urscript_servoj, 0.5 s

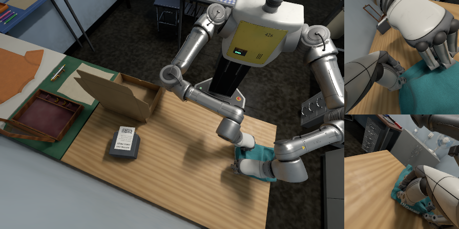R joints 70 31 -63 97 95 -58 -28, 592 87 24, -1 9 -100, -16 98 9, 1, tips 18 46 132, 24 64 136, 6 64 136, -11 59 132. L joints 69 44 -60 86 96 -64 -32, 705 104 22, -1 4 -100, -16 99 4, 2, tips 18 -46 132, 26 -64 137, 7 -64 136, -12 -57 132. Torso joints 581. Base. Camera 902 -184 812, -41 -13 -90, -33 95 1
servoj([1.2246, 0.5482, -1.1025, 1.6891, 1.6570, -1.0083, -0.4949]) # right
rq_move(252) # right
set_thumb([0.018, 0.046, 0.132]) # right
set_index([0.024, 0.064, 0.136]) # right
set_middle([0.006, 0.064, 0.136]) # right
set_ring([-0.011, 0.059, 0.132]) # right
servoj([1.1965, 0.7659, -1.0454, 1.4936, 1.6842, -1.1111, -0.5573]) # left
rq_move(251) # left
set_thumb([0.018, -0.046, 0.132]) # left
set_index([0.026, -0.064, 0.137]) # left
set_middle([0.007, -0.064, 0.136]) # left
set_ring([-0.012, -0.057, 0.132]) # left
set_torso([0.581])
set_base([0.000, 0.000, 0.0000])

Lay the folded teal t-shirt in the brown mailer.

servoj([1.2327, 0.5520, -1.0972, 1.6958, 1.6601, -1.0144, -0.4841]) # right
rq_move(255) # right
set_thumb([0.023, 0.083, 0.109]) # right
set_index([0.021, 0.037, 0.122]) # right
set_middle([0.006, 0.048, 0.128]) # right
set_ring([-0.011, 0.057, 0.131]) # right
servoj([1.2016, 0.7734, -1.0413, 1.4986, 1.6875, -1.1208, -0.5529]) # left
rq_move(255) # left
set_thumb([0.023, -0.083, 0.110]) # left
set_index([0.020, -0.034, 0.122]) # left
set_middle([0.006, -0.047, 0.129]) # left
set_ring([-0.012, -0.055, 0.131]) # left
set_base([0.000, 0.000, 0.0001])
